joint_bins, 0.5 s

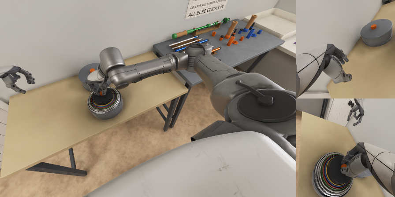R joints 58 42 -68 123 43 -66 46, 566 -3 132, 0 0 -100, 68 73 0, 8, tips 16 37 134, 25 60 135, 7 62 136, -11 47 60. L joints 73 67 -82 96 77 -39 24, 740 302 168, -1 0 -100, -88 47 0, 44, tips 14 -20 134, 26 -80 135, 7 -81 135, -11 -43 72. Torso joints 737. Base. Camera 120 -32 625, 50 -27 -82, -47 -88 0

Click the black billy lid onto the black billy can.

127 128 127 127 127 129 128 16 126 109 135 130 136 131 129 138 133 128 128 128 135 98 125 123 105 122 155 108 128 128 128 128 128 128 128 128 128 128 128 128 129 128 128 128
